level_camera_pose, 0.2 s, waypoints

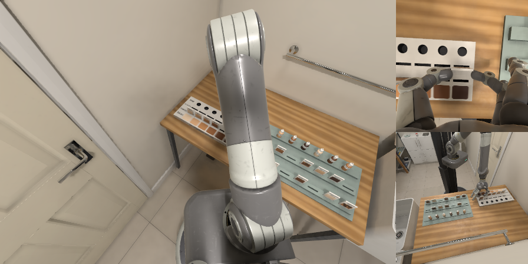R 218 809 569, 22 92 31, 83 -1 -56, 37, tips 0 -31 158, 30 106 170, 0 29 160, -30 106 170. Base. Camera 893, 0 84 55, 100 0 0
R554702392522592531583499444037t500500500i500500500m500500500r500500500 B500500500

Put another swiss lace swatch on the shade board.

R555703392524591534583499444022t500503499i500497501m500495498r500497502
